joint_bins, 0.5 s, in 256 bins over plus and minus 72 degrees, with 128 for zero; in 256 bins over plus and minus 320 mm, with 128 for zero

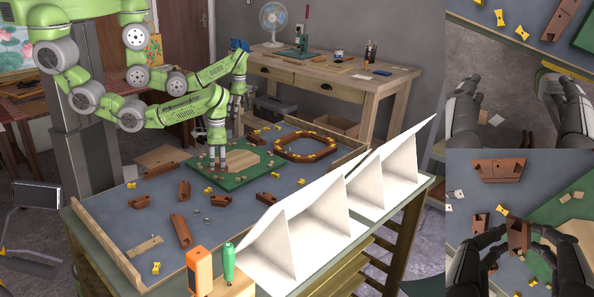R joints -23 29 26 56 117 144 21, 588 -8 973, 4 -8 -100, -54 83 -9, 35, tips 18 -26 146, 18 25 146, -18 25 146, -18 -25 146. L joints 38 -5 64 57 113 156 164, 428 470 986, 0 0 -100, 0 -100 0, 126, tips 18 74 147, 18 -74 147, -18 -74 147, -18 74 147. Torso joints 775. Base. Camera 1182 -979 1633, -45 77 -46, 87 50 -2

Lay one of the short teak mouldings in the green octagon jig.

123 151 106 115 142 108 160 40 128 128 128 128 128 128 128 128 128 128 128 128 128 128 128 128 128 128 128 255 128 128 128 128 128 128 128 128 128 128 128 128 128 128 128 128
